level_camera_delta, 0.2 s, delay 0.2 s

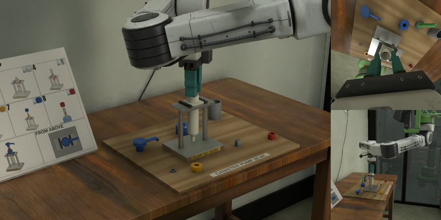R 66 481 1349, 0 100 0, 34 0 94, 31. Base. Camera 663, -1 37 93, 100 1 0

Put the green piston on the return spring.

R502488533 B500500500
